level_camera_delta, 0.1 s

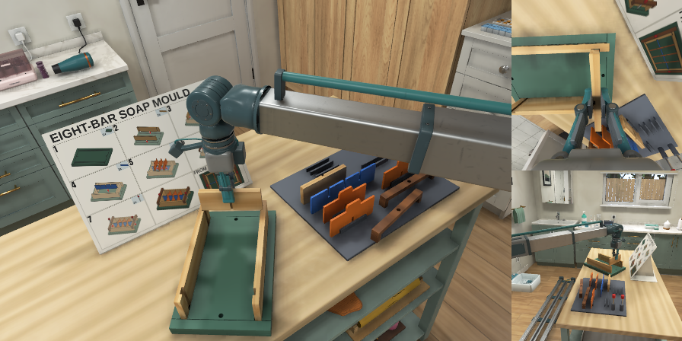R -114 533 584, -1 100 0, 7 0 100, 11. Base. Camera 657, -6 63 77, 99 10 0

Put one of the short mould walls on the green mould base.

R500519500500500500489 B500500500
